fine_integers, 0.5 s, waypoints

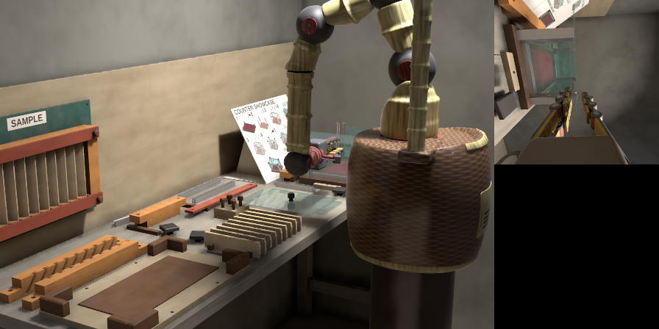R 336 -270 1029, -10 -99 0, 0 0 100, 23. Base. Camera -380 1958 1556, 41 -88 -25, -91 -42 -1
33621,-26965,102914,15704,-769,-820,2255,0,0,0

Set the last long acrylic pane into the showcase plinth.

32873,-32608,102933,15707,-760,-823,2252,-1,-4,1
